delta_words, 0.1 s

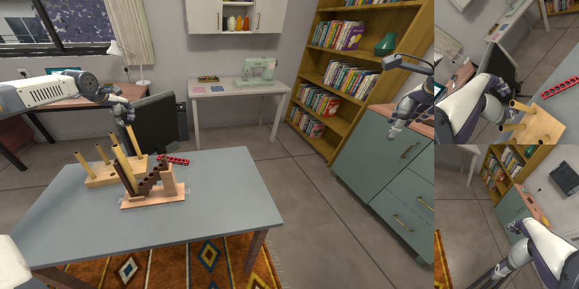R 496 239 384, 0 100 0, 69 0 72, 96, tips 15 -12 123, 21 106 124, 4 106 125, -13 107 122, -28 104 102. L -393 346 611, 0 100 1, -15 1 -99, 37, tips 15 -21 124, 24 -73 125, 7 -73 125, -10 -41 66, -21 -39 59. Base. Camera 1360, 0 61 79, 100 0 0

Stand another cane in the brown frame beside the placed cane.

R right 0 L down 7 near 1 close 9t500495500i500504500m500505500r500500500l500500500 B500500500
